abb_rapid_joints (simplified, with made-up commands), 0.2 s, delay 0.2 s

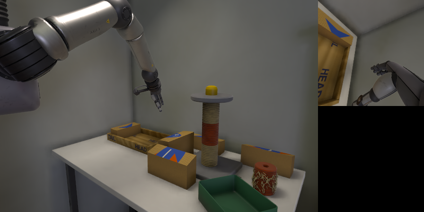R joints 124 3 16 82 -4 -3 -48, 639 -47 914, 27 -21 -94, 68 73 4, 81, tips 12 -10 103, 18 88 105, 3 89 105, -11 90 102. Torso joints 759. Base. Camera -69 -677 1090, 73 66 -17, 66 -75 -1
MoveAbsJ [124.0,3.0,16.5,81.6,-4.1,-2.6,-47.9], v10, fine, tool0;
g_MoveTo 80.6;
Set_thumb [12.3,-10.4,103.2];
Set_index [17.7,88.2,104.5];
Set_middle [3.0,89.2,104.9];
Set_ring [-10.9,90.3,101.7];
Set_torso [759.0];
Set_base [0.0,0.0,0.0];

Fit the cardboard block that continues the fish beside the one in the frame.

MoveAbsJ [123.6,-1.3,1.1,80.1,5.0,1.7,-37.4], v400, fine, tool0;
Set_thumb [12.5,-10.2,103.6];
Set_index [17.8,89.4,103.7];
Set_middle [3.0,89.3,104.8];
Set_ring [-10.9,89.7,102.2];
